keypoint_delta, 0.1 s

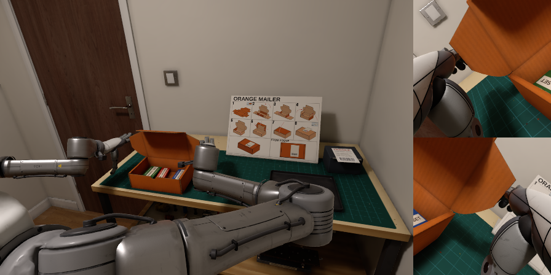R -39 492 828, 0 90 43, 3 -43 90, 104, tips 6 -39 115, 23 143 112, 7 142 112, -11 143 109. L -386 491 923, 22 90 37, -44 43 -79, 104, tips 6 39 115, 24 -142 112, 7 -143 112, -11 -143 108. Base. Camera 1419, -3 41 91, 100 7 0

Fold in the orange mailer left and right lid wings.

R477505487502497501511503493t500499499i502500500m500500500r500500500 L513505477499499498491501504t500500501i501500500r500501501 B500500500
